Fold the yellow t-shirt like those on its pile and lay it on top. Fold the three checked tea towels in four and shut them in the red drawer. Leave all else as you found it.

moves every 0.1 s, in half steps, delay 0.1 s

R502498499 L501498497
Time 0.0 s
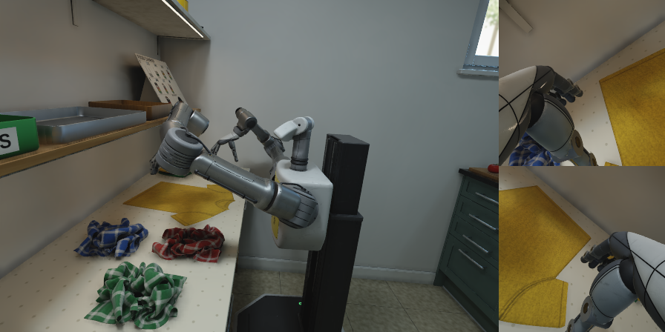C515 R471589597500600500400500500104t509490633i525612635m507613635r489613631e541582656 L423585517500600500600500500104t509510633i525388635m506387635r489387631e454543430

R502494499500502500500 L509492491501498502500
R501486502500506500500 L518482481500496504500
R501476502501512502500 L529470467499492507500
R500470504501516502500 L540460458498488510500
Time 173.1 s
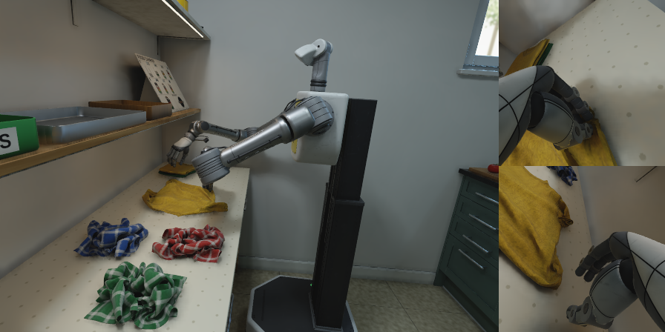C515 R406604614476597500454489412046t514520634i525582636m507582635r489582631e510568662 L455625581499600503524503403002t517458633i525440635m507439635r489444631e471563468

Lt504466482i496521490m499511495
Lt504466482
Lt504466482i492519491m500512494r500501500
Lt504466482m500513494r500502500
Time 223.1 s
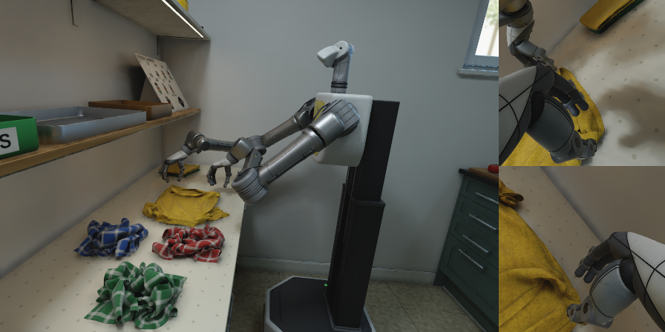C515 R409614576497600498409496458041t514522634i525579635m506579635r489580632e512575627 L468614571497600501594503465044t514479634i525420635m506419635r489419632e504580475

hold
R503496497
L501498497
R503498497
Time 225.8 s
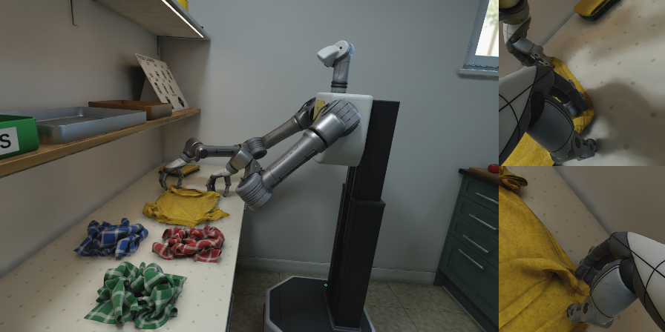C515 R408624575497600499409497458041t514522634i525579635m506580635r489580632e513577623 L468625570497600501594503465044t514480634i525420635m506419635r489419631e508584473

Lm501500501
Lt500500501
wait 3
L502504499501498502500t500498500m499502500r500502500
Lt501494500i500504501m499506500r500506500
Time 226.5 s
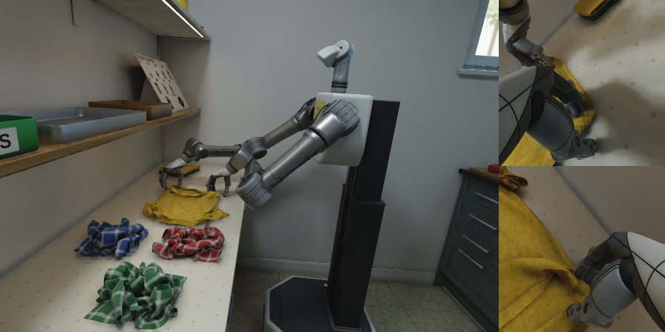C515 R408624575497600499409497458041t514522634i525579635m506580635r489580632e513577623 L468625570497600501594503465043t514479634i525420635m507419636r489419631e508584473

L504502498t502491500i500507501m500509500r500509500
Lt502488500i500510500m500511500r500510500
Lt502486500i500511500m500511500r500511500
Lt503485500i500511500m500506500r500506500
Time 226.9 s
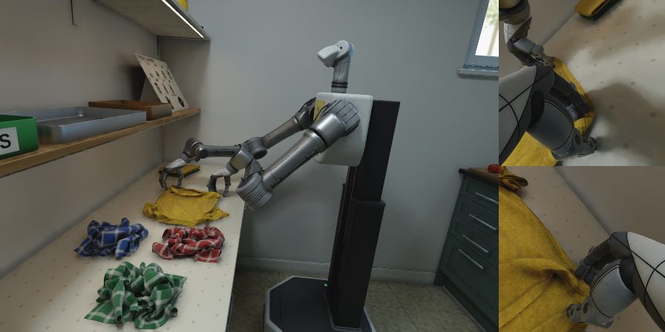C515 R408624575497600499409497458041t514522634i525579635m506580635r489580632e513577623 L469625570497600501594503466033t514477635i525426636m507428636r489427632e508584473

Lt501491499i500506500m500506500r500506500
Lt502489498i500505499r500504500
Lt502489497i500504499m500502499r500506500
L500502500t502484496i499506498m500502498r500506500
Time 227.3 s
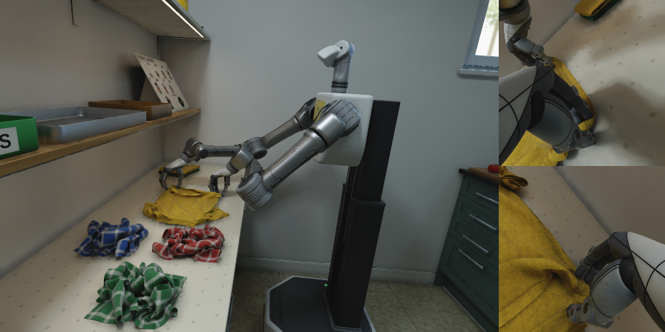C515 R408624575497600499409497458041t514522634i525579635m506580635r489580632e513577623 L469625570497600501594503466015t515468635i525437636m506437636r489436632e508584473

Lt502481494i498508497m500503498
Lt501485494i499507497m500503498
L502500499t500490496m500503499
L502502499t500492497
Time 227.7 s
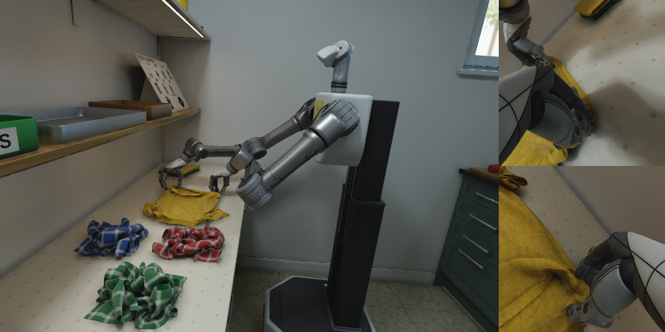C515 R408624575497600499409497458041t514522634i525579635m506580635r489580632e513577623 L468626570497600501594504466000t518455632i524441634m507439634r489441632e509584473

L502502499t500492497
L502504499t500493498i499505499r500501499
Lt500494498i499504499m500501500
Lt500495498r500501500
Lt500496499i499503499r500501500
Lt500497499i500502499
Lt499498500i500501500r500501500
Lt499499500m500499500
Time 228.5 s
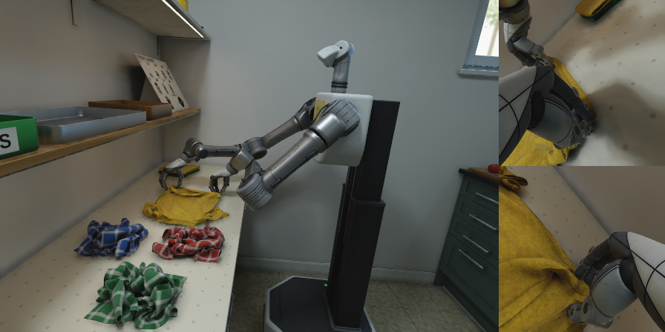C515 R408624575497600499409497458041t514522634i525579635m506580635r489580632e513577623 L468626570496600502594504466000t518455633i524442634m507440634r489443631e509585473

L502502499t499499500
Lt499500500r500501500
Lt499501500i500500501
Lm500500501
L504504498t499502501
Li500498500
Lr500501500
Rt500501500i500499500m500498500r500498500 Lt500498500i500501500m500501500
R502502499t501505500i500495500m500495500r500494500 Lt501487495i499508497m500505498
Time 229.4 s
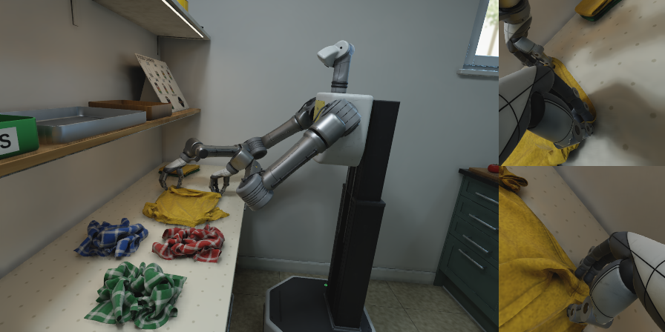C515 R408624575497600499409497458041t514522634i525579635m506579635r489580632e513577623 L468626570496600502594504466000t517457633i524442635m507439635r489444632e509585473

R502504499 Lt503475488i498515493m499509496
Ri500495500m500495500r500494500 Lt504466482i497520490m499511495r500501500
R502500499t501503500i500495500m500495500r500494500 Lt504468483i496519491
Rt500503500i500495500m500495500r500494500 Lt504469483
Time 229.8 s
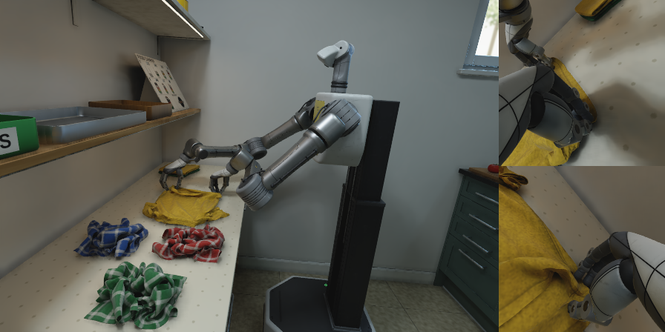C515 R408624575497600499409497458031t515526634i525574635m506574635r489573632e513577623 L468626570496600502594504466000t518453632i524443634m506442634r489445632e509585473

Rt501503500i500495500m500495500r500494500 L501504497t504469483r500501500
Rt501504500i500495500m500495500r500494500 Lt504469482i496521490
Ri500495500m500495500r500494500 Lt504469483m500510496r500501500
Rt501504500i500495500m500495500r500494500 Lt504469482
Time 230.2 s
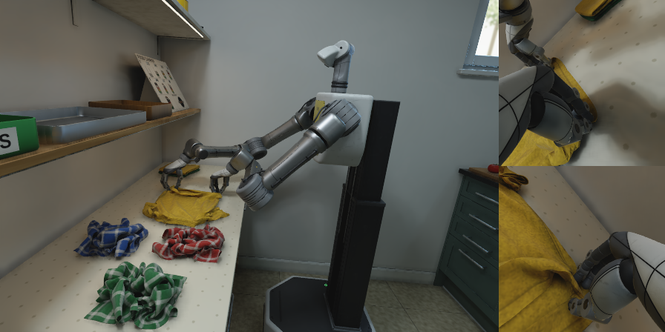C515 R408625575497600499409497458021t515530634i525567635m506567635r489565632e513577623 L468626570496600502594504466000t518452632i525443635m506442634r489446632e509585473

R502500499t501504500i500495500m500495500r500494500 Lt504469482m500510495
Rt501504500i500495500m500495500r500494500 Lt504468483r500501500
Rt501504500i500495500m500495500r500494500 Lt504468483
Rt501504500i500494500m500495500r500494499 Lt504469483
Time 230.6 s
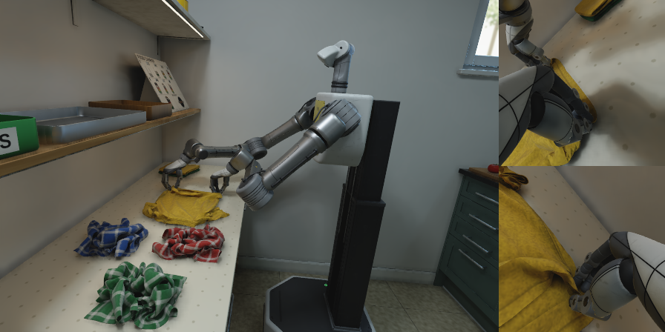C515 R408625575497600499409497458010t516535634i525561636m506561636r489557632e513577623 L468626570496600502594504466000t518452632i524443635m507442635r489446632e509585473

Rt501504501i500494500m500495500r500495499 Lt504469482i496521490
Rt501504500i500494499m500495499 Lt504469482
Rt501505500i500494499m500494500 Lt504468482
Rt501507500 Lt504468482m499511495
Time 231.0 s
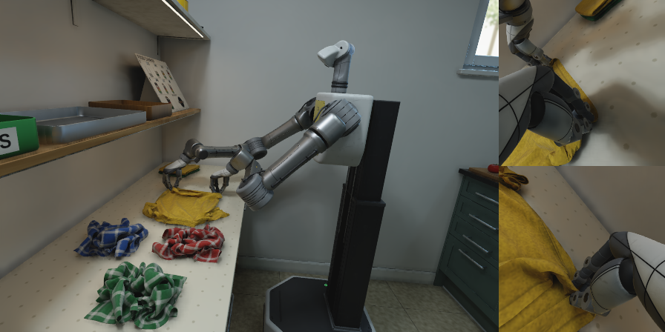C515 R408625575497600499409497458001t516538635i525555636m506555635r489552631e513577622 L468626570496600502594504466000t518452632i526443635m507442635r489447632e509585473

Lt504469483
Rt501511497i498495498m500496498 Lt504469483r500501500
R503500501t503526490i496486494m499491495 Lt504469482
Rt505539481i493479490m499487493 Lt504469482
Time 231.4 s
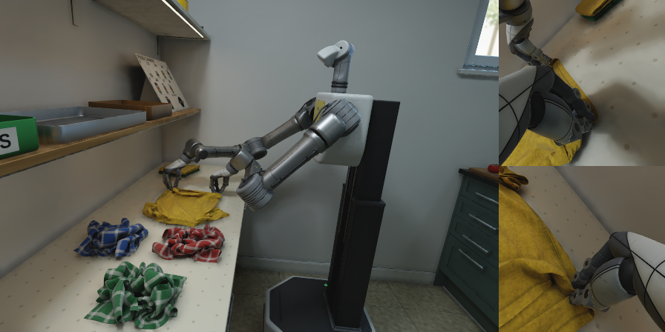C515 R408625575497600499409497458000t516539636i526554636m507554637r489552631e513577623 L468626570496600501594504466000t518451632i527444635m507442635r489447632e509585473

Rt506543478i492478489m499485492 Lt504469482
Rt506542478 Lt504469482
Rt506542478 Lt504469482
Rt506541478 Lt504469482
R502496499501500502500t506541478i492478488 L503502501t504469482
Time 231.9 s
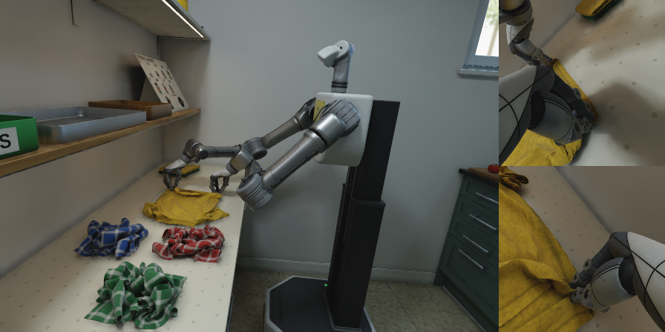C515 R408625575497600499409497458000t517541635i526553635m505552636r489552631e513577623 L468626570496600501594504466000t518451632i527443635m507442635r489447632e509585473

R502488499500500504500t506541478 L504492500t504469482
R503478501501500506500t506541478i492477488 L505478502501502502500t504469482
R505468502500500509500t506541478 L508464503t504469482
R504458500499500512500t505541478 L511454504502502505500t504469482
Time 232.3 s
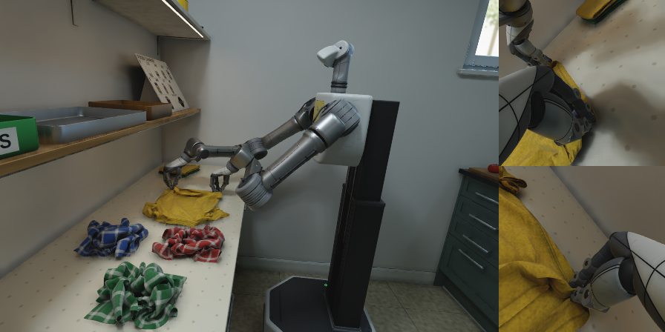C515 R408622575494600499409494458000t517542635i526554636m505552636r489552631e514577624 L468623570495600502594505465000t519451632i527444635m507441635r489448632e508584473

R504452500499500518500t505541478 L513448505503500512500t504470483i493521490
R505450502500500520500t506541478 L516450506504500514500t504470483e492492501
R504456505500500520500t506541478 L517456508504500514500t504470483e493492503
R501462506501500517500t506541478 L514462507504500514500t504470483m499512494e495496504
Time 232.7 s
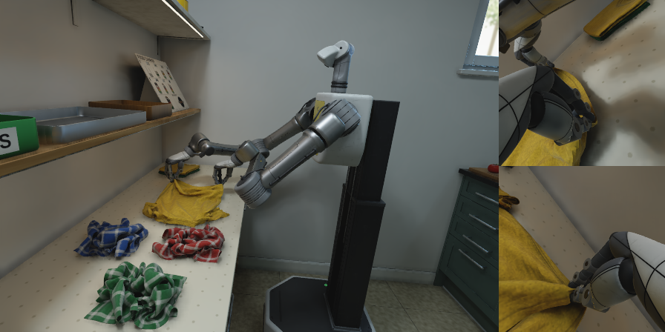C515 R408612576481598499411482458000t517542635i526554636m505552636r489552631e517580628 L471612571487599505593513465000t519450632i527442636m507441635r489448632e507583473

R500472504501500513500t506541478 L512470508504500509500t504470483i494522489
R501482502500500509500t506541478 L511482504502500505500t504470483
R502490499t506541478 L505490502t503470483
Rt506541478 Lt503470483
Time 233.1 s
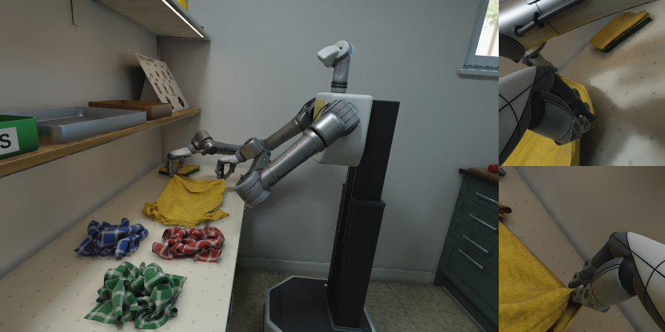C515 R408607577472596499413475458000t517542635i526554636m505552636r489552631e519581630 L473607573481598507592520466000t519450632i526442636m506441635r489448632e507583474

Rt506541478 Lt503470483
R502498499t506541478 Lt503470483
Rt506541478 Lt503470483
Rt506541478 Lt503470483
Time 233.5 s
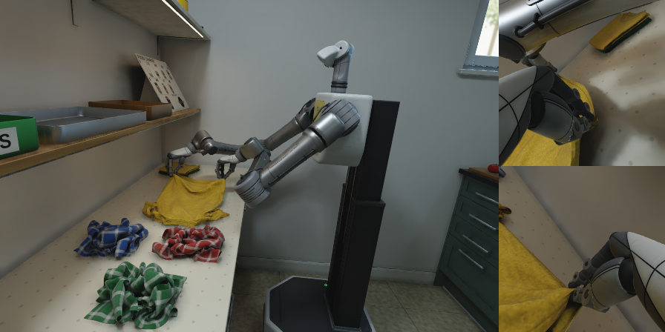C515 R408606577472596499413474458000t517542635i526554636m505552636r489552631e519581630 L473607573481598507592520466000t519450632i526442636m506441635r489448632e507583474

Rt506541478 Lt503470483
Rt506541478 Lt503470483
Rt506541478 Lt503470483
Rt506541478 Lt503470483
Rt506541478 Lt503470483r500501499
R503494501501500502500t506541478 L504494500501500502500t503470483
R503484503501500506500t506541478 L507484501503500507500t503470483
R504474505501500511500t506541478 L512472503505502511500t503470483i494523489
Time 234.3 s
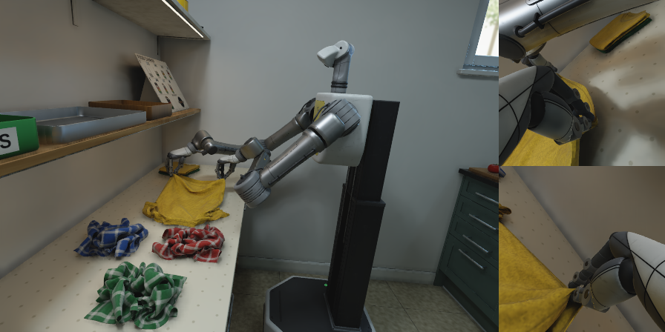C515 R408606577472596499413474458000t517542635i526554636m505552636r489552631e519581630 L473607573481598507592520466000t519450632i526442636m506441636r489448631e507583474

R503464507500500513500t506541478 L516462506505502515500t503470483
R504456509499500518500t506541478 L518454510507502521500t503470483e494494505
R503450512500500520500t506541478 L518448511508502523500t503470483m499513494e492492506
R502452510500500520500t506541478 L520448511508502523500t503471483e494494507
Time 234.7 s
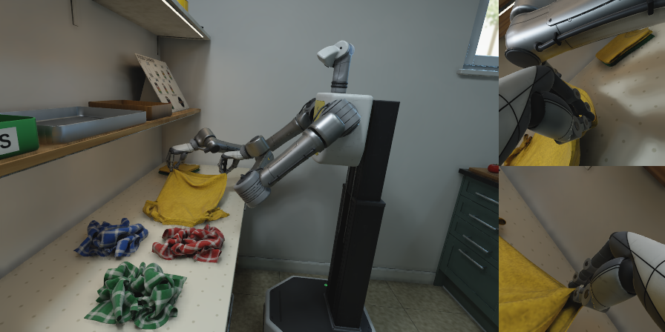C515 R408599578463593499416465458000t517542635i526554636m505552636r489552631e521582632 L475599575470595512588532466000t519449632i527442636m506441636r489448631e506582475

R503458507500500520500t506541478 L517454508509502520500t503471483e496496506
R503466507500500515500t506541478 L514462507507502516500t503471483i493524488m501512494e496496506
R502472505501500511500t506541478 L511472506503502512500t503471483e496496506
R502482504500500509500t506541478 L508480503503500507500t503471483e497496503
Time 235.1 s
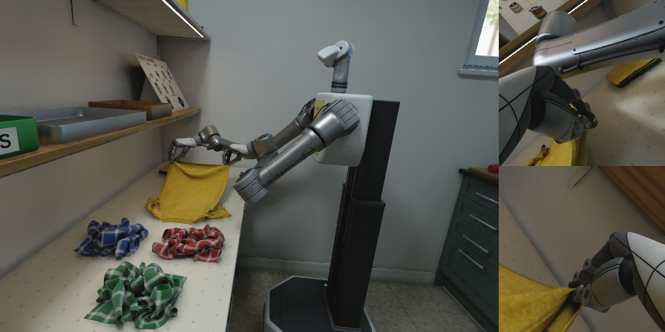C515 R408590581451587499421455458000t517542635i526554636m505552636r489552631e524584635 L478589577456588518582547467000t519448632i527442636m505443635r489448631e505582476

R503492501t506541478 L504490500502500504500t503471483
Rt506541478 Lt503471483
Rt506541478 Lt503471483
Rt506541478 Lt503471483
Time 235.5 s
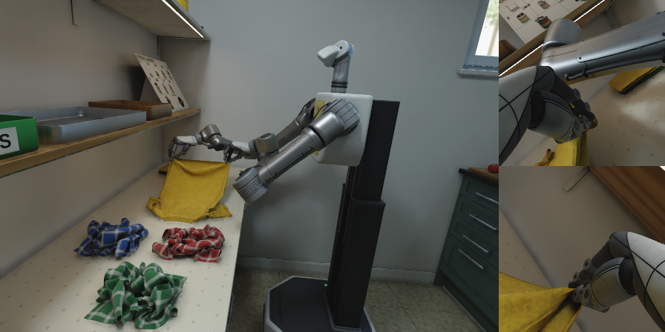C515 R407587581447585499423452458000t517542635i526554636m505552636r489552631e525584635 L478586577453586519580550467000t519448632i527442636m506443635r489448631e505581477

Rt506541478 Lt503471483
Rt506541478 Lt503471483
Rt506541478 Lt503471483
R502502504501500497500t506541478 L502502505499500498500t503471483
R502508514500500496500t506541478 L504508514498500496500t503471483
R501514526499498494500t506541478 L504516524498502495500t503471483
R501522535499498489500t506541478 L506524532497502493500t503471483
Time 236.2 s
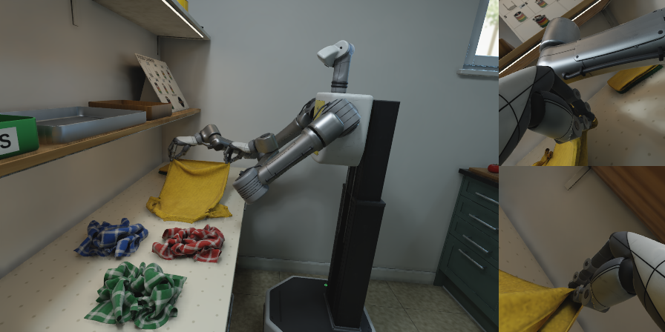C515 R407589583449586499422453458000t517542635i526554636m505552636r489552631e525584636 L479587579455587518581549467000t519448632i527442636m506443635r489448631e505581479

R500528539500500487500t506541478 L507530539498502490500t503471483
R501532541500500487500t506541478 L505534540498504490500t503471483e503504530
R501534537500500487500t506541478 L506538537495504489500t503471483e500502529
R501536535500500485500t506541478 L504540533495502489500t503471483e503504527
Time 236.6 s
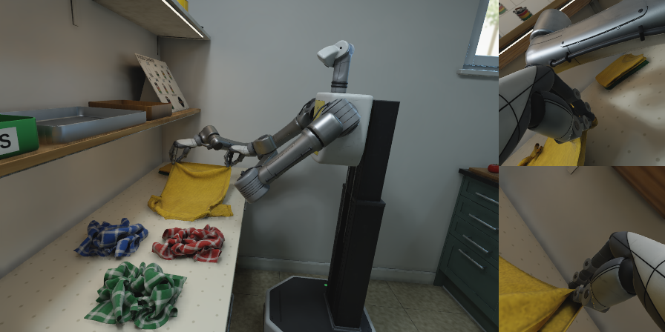C515 R408595591457590498419460458000t517542635i526554636m505552636r489552631e525581642 L480594587461591517583542464000t519448632i527442636m506443635r489448631e506583485

R500538533499500483500t506541478 L503540531496502491500t503471483e506506524
R499540531501500482500t506541478 L505542531496502491500t503471483e508506523
R499542527501500482500t506541478 L503546527498502490500t503471483e509506520
R500544524501500482500t506541478 L504548524498502490500t503471483
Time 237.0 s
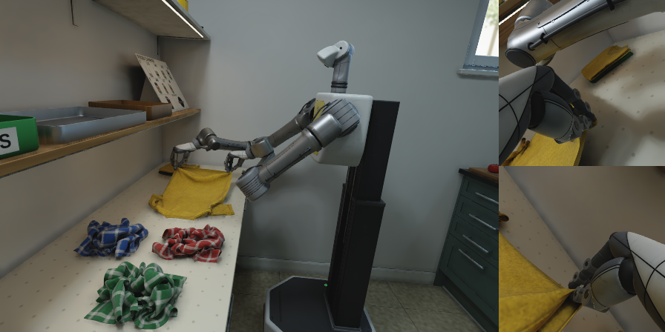C515 R407605599468595498414470458000t517542635i526554636m505552636r489552631e524578645 L480604594468594514586534461000t519448632i527441636m506443635r489448631e508584492

R499546522501500482500t506541478 L503550521496502491500t503471483
R499544518501500482500t505541478 L503550516496502491500t503471483
R499542512501500482500t505541478 L501546511498502490500t503471483
R501540506500500487500t505541478 L501542506t503471483e504504505
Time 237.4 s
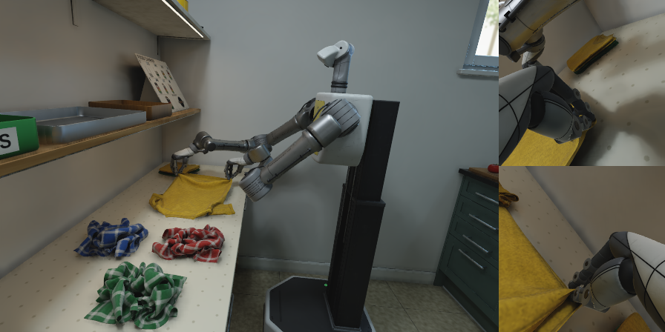C515 R407615604481598498411482458000t517542635i526554636m505552636r489552631e522575645 L481615599476596511587527459000t519448632i527441636m506443635r489448631e510586496

R502530504500500491500t505541478 L502534504498500496500t503471483
R503522501501500493500t505540478 L503524501t503471483
R502512499t505540478 L502514499499500498500t503471483
Rt505540478 Lt503471483
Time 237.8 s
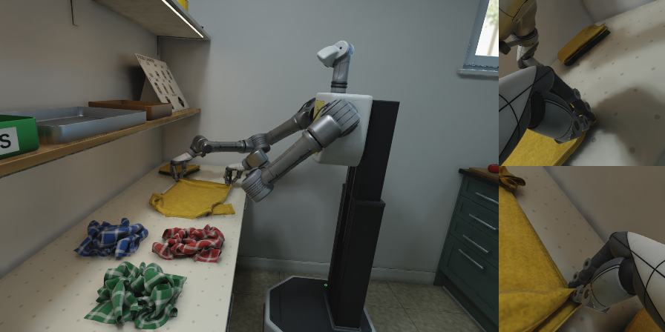C515 R407623605490599498410490458000t517542635i526554636m505552636r489552631e519574643 L481623601479597509588523459000t519448632i527441636m506443635r489448631e512587497

Rt505540479 Lt503471483
Rt505540479 L504498498t503471483
Rt505540479 Lt503471483
Rt505540479 Lt503471483
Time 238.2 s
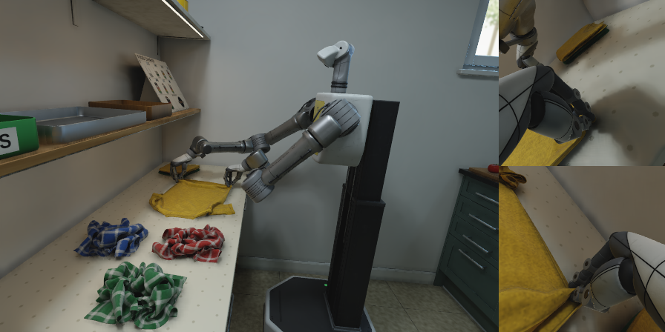C515 R408624605490599499410490458000t517542635i526554636m505552636r489552631e519574643 L481624601480598509588522459000t519448632i527441636m506443635r489448631e512588497

Rt505540478 Lt503471483i493524489
Rt505540478 Lt502478488i494519491m500507495r500497501
Rt505540479 Lt498501498i497503497m501495498r500491501
Rt505540479 Lt496522503i500486500m501484500r500479501
Rt505540479 Lt495528504i501481501m501483501r500483500
Rt505540479 Lt495527503i500483500m500485501r500491499
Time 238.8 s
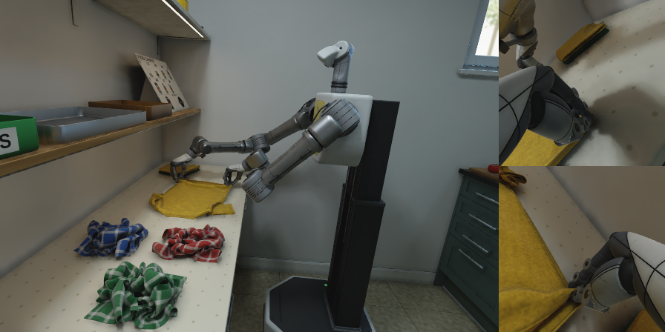C515 R408624605490599499410490458000t517542635i526554636m505552636r489552631e519574643 L481624601480598509588522459000t518452631i524439635m506436634r489439632e512588497

Rt505540479 Lt498511500i499493499m500494500r500493499
Rt505540479 Lt499506500i500499499m500499500r500494500
Rt505540479 Lt499504500i500501500
Rt505540479
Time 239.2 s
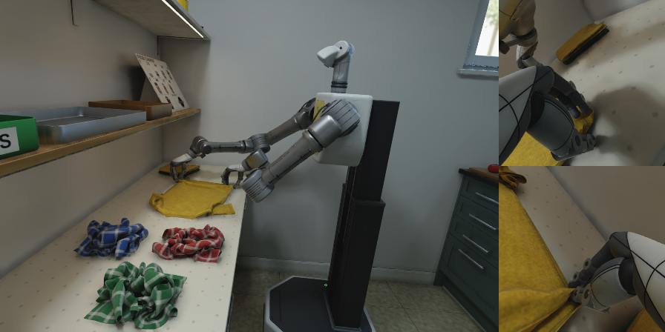C515 R408624605490599499410490458000t517542635i526554636m505552636r489552631e519574643 L481624601480598509588522459034t515473634i525423635m507423635r489425631e512588497

Rt505540479 Lt499504501
Rt505540479
Rt505540479 Lt499504501
Rt505540479
Rt505540479 Lt499505501
Rt505540479
Rt505540479
Rt505540479
Rt505540479
Rt505540479 L501500497t499506501i500499500
Rt505540479 L501486497t498510500i500496500m500496500r500496500
Rt505540479 L502466495501500502500t498511500i500495500
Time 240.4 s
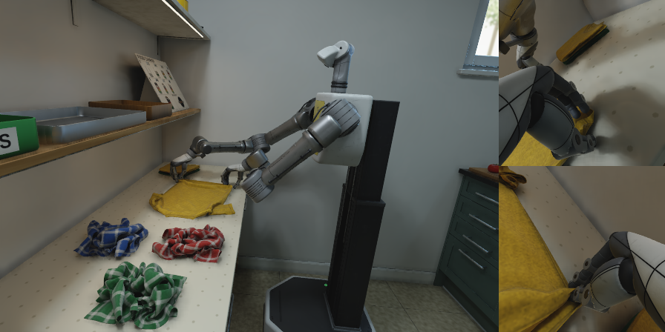C515 R408624605490599499410490458000t517542635i526554636m505552636r489552631e519574643 L481624601480598509588522459034t514474634i525424635m507424635r489423631e512588497

Rt505540479 L500446491t499504500
Rt505540479 L498436486502502504500t500498500i500499500e478480490
Rt505540479 L492446477501500502500t501496500r500499500e476480482
Rt505540479 L485466467e482486475
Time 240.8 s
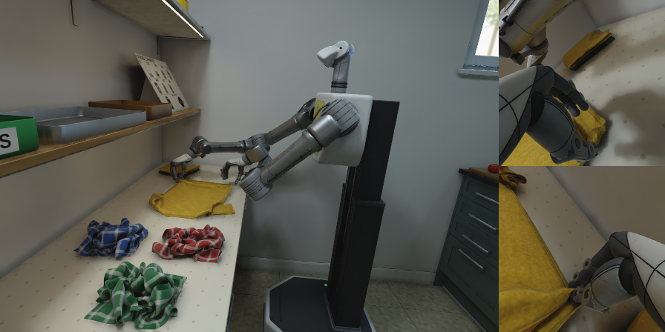C515 R408624605490599499410490458000t517542635i526554636m505552636r489552631e519574643 L481614599479597510588524458047t513483635i525419635m507420635r489419631e509585496

Rt505540479 L475482454499498498500t500498500e487490462
Rt505540479 L463486442498498496500e486488449
Rt505540479 L452488429498498496500e484484437
Rt505540479 L445488422498498496500e483480429
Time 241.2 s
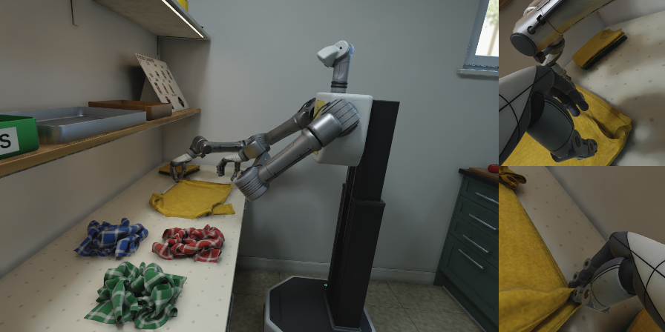C515 R407624605490599499410490458000t517542635i526554636m505552636r489552631e519574643 L475609590480597510589522459044t514480634i525420635m507420635r489419631e506583488

Rt505540479 L436490417499498498500e486478425
Rt505540479 L431492417499496498500e488474424
Rt505540479 L428492419499496498500
Rt505540479 L425492422498498496500
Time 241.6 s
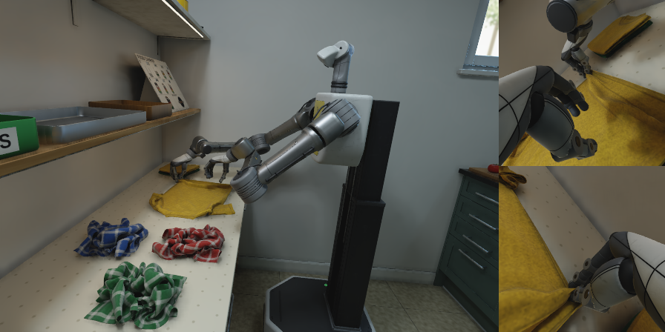C515 R407624605490599499410490458000t517542635i526554636m505552636r489552631e519574643 L461607573482598508590520461043t514479634i525420635m507420635r489419631e503578471

Rt505540479 L425496433498498496500
Rt505540479 L428496443
Rt505540479 L430496453499496498500e487470475
Rt505540479 L429498460497494499500e483472488
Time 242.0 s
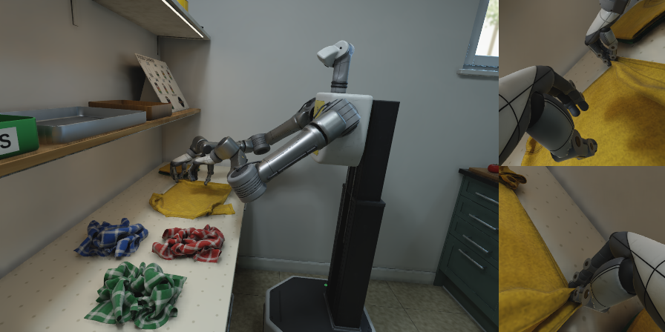C515 R407624605490599499410490458000t517542635i526554636m505552636r489552631e519574643 L445607558484598507591517462043t514479634i525420635m507420635r489419631e501572460

Rt505540479 L426500463498492501500e486476498
Rt505540479 L426502468498492501500
Rt505540479 L422504469497494499500
Rt505540479 L419504471498494501500
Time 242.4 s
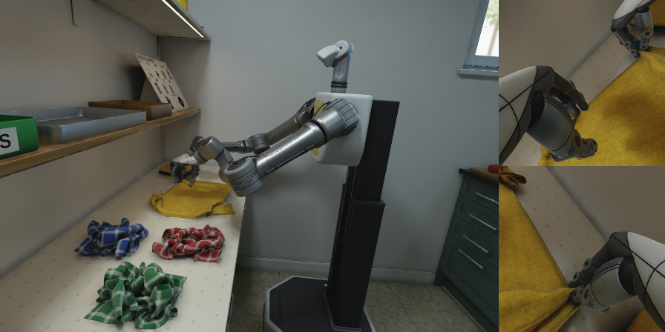C515 R407624605490599499410490458000t517542635i526554636m505552636r489552631e519574643 L428607550485599505593516466043t514479634i525420635m507420635r489419631e498566458

Rt505540479 L416504475500494500500
Rt505540479 L415508477500494500500e476478535
Rt505540479 L419508482498494501500e477478541
Rt505540479 L428508487498494501500e480484549
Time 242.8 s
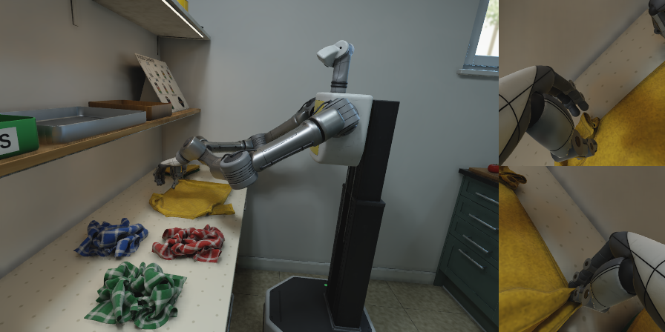C515 R407624605490599499410490458000t517542635i526554636m505552636r489552631e519574643 L410609544487599503594514470043t514479634i525420635m507420635r489419631e494562463

Rt505540479 L444506493498494501500e484486547
Rt505540479 L461504496
Rt505540479 L479500498
Rt505540479
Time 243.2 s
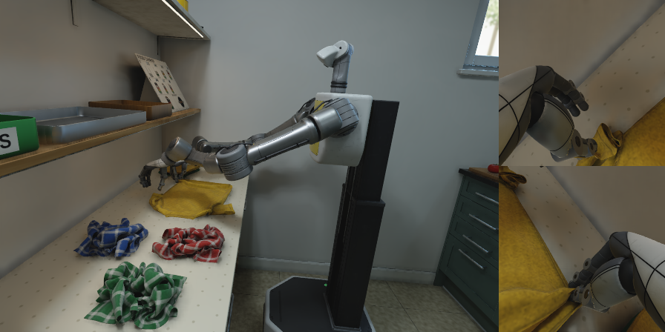C515 R407624605490599499410490458000t517542635i526554636m505552636r489552631e519574643 L396611542487599501596513473043t514479634i525420635m507420635r489419631e490558471

Rt505540479 L502498499
Rt505540479
Rt505540479 L503500501t500498500i500501500m500501500r500501500
Rt505540479 L503504501500498500500t500497500r500503500
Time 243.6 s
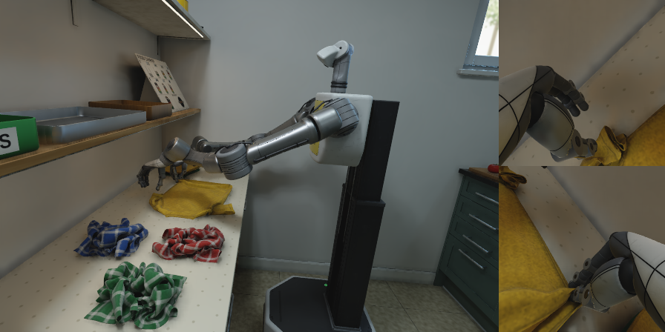C515 R408624605490599499410490458000t517542635i526554636m505552636r489552631e519574643 L395611542487599501595513473043t514479634i525420635m507420635r489419631e490558472

Rt505540479 L503510501501498497500t501492499i500504500m500502500
Rt505540479 L500518500500496496500t500499500i500502500
Rt505540479 L499524498499494494500t500501500
Rt505540479 L500530500499494492500
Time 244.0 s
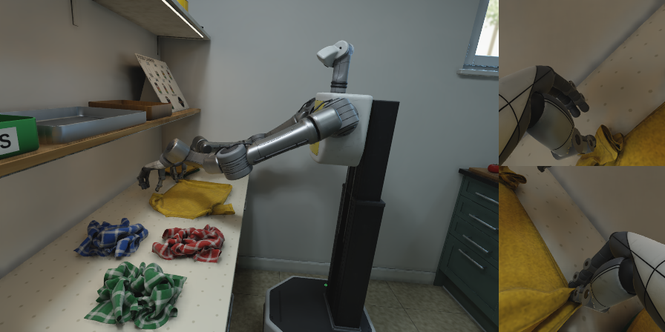C515 R407624605490599499410490458000t517542635i526554636m505552636r489552631e519574643 L395614542488599501596512475036t515474634i525423635m507421635r489421631e490559474

Rt505540479 L501532502500494491500
Rt505540479 L500530500501492493500
Rt505540479 L500526500499494494500
Rt505540479 L502520499499496494500
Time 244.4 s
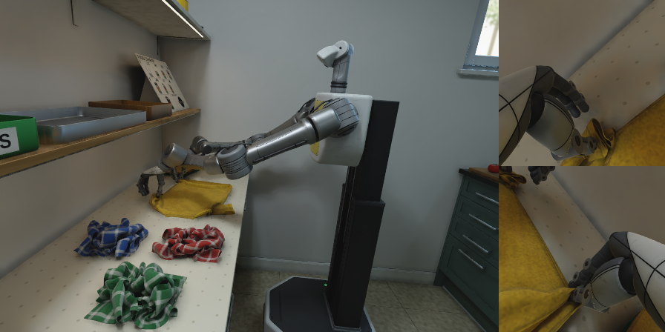C515 R407624605490599499410490458000t517542635i526554636m505552636r489552631e519574643 L395621543495600501598505480038t514477634i525422635m507422635r489422631e491560480

Rt505540479 L502514499500496496500
Rt505540479 L501506497
Rt505540479
Rt505540479
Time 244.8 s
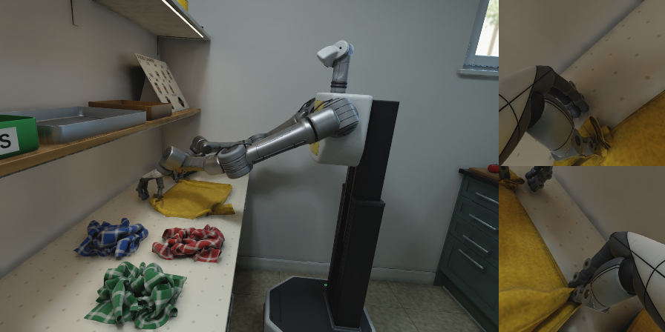C515 R407624605490599499410490458000t517542635i526554636m505552636r489552631e519574643 L395625543498600500598502483039t514477634i525422635m507422635r489422631e491561483

Rt505540479
Rt505540479 Lt500499500i500501500m500501500r500501500
Rt505540479 Lt501495500i500504500m500504500r500504500
Rt505540479 Li500505500m500505500r500505500
Rt505540479 Lt501494500i500505500m500505500r500505500
Rt505540479 Lt501495500i500505500m500505500r500505500
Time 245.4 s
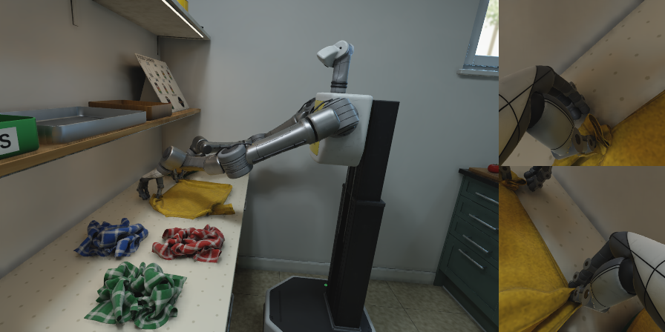C515 R408624605490599499410490458000t517542635i526554636m505552636r489552631e519574643 L395625543498600500598502483031t515474634i525427635m507426635r489426631e491561484

Rt505540479 Lt501495500i500505500m500505500r500505500
Rt505540479 Lt501495500i500505500m500505500r500505500
Rt505540479 Lt501494500i500505500m500505500r500505500
Rt505540479 Lt501494500i500505500m500505500r500505500
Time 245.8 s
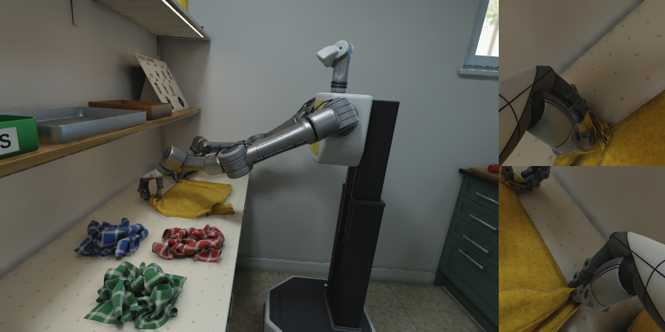C515 R407624605490599499410490458000t517542635i526554636m505552636r489552631e519574643 L395625543498600500598502483021t515469635i525433636m507432635r489432631e491561483

Rt505540479 Lt501494500i500506500m500505500r500505500
Rt505540479 Lt501493500i500506500m500505500r500506500
Rt505540479 Lt501493500i500506500m500505500r500506500
Rt505540479 Lt501493500i500506500m500505500r500506500
